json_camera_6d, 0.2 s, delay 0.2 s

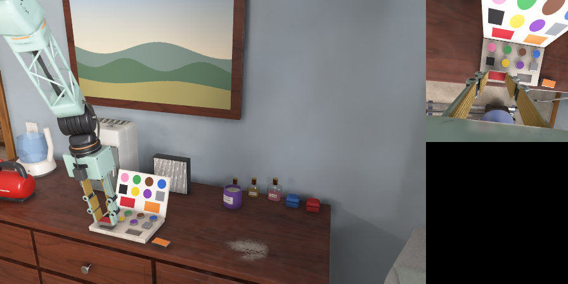R -352 240 1115, 11 90 42, 94 5 -34, 53. Camera 660, 1 -94 -33
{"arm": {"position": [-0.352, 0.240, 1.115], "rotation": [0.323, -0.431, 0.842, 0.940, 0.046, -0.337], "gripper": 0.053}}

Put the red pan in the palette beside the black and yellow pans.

{"arm": {"position": [-0.351, 0.241, 1.115], "rotation": [0.323, -0.431, 0.843, 0.941, 0.050, -0.335], "gripper": 0.045}}
